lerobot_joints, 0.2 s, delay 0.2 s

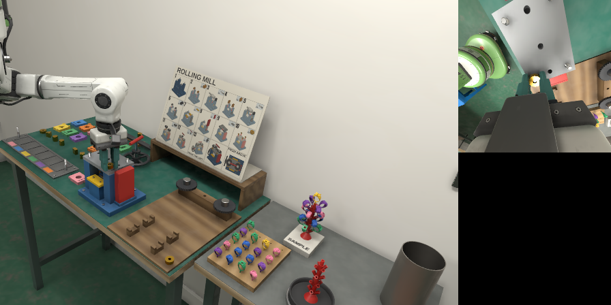R joints -75 65 99 124 -64 -98 -135, 642 50 157, 0 3 -100, 100 -9 0, 22. Torso joints 569. Base. Camera 179 -851 741, 66 59 -46, 71 -70 12
{"j1.pos": -75.1, "j2.pos": 65.4, "j3.pos": 99.2, "j4.pos": 124.3, "j5.pos": -63.5, "j6.pos": -97.8, "j7.pos": -134.7, "grip.pos": 24, "t1.pos": 568.9, "forward.pos": 0.0, "left.pos": 0.0, "turn_left.pos": 0.0}

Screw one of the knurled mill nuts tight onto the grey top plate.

{"j1.pos": -72.0, "j2.pos": 74.2, "j3.pos": 104.4, "j4.pos": 123.5, "j5.pos": -68.0, "j6.pos": -88.7, "j7.pos": -86.9, "grip.pos": 0, "t1.pos": 570.1, "forward.pos": 0.0, "left.pos": 0.0, "turn_left.pos": 0.0}
